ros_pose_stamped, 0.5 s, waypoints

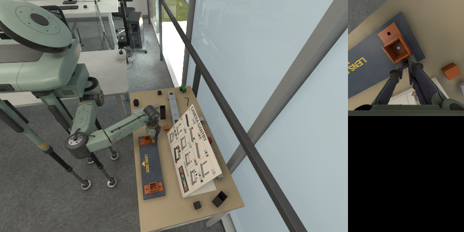R 575 -209 40, 0 0 -100, 47 88 0, 12. Base. Camera 587 -794 939, 12 64 -76, 99 -14 4
pose: {position: {x: 0.5753, y: -0.2089, z: 0.0401}, orientation: {x: 0.242, y: 0.970, z: 0.000, w: 0.000}}
gripper: {position: 0.0120}
base: {forward: 0.0000, left: 0.0000, turn_left: 0.000}

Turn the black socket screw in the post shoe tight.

pose: {position: {x: 0.5751, y: -0.2085, z: 0.0404}, orientation: {x: 0.137, y: 0.991, z: 0.000, w: 0.000}}
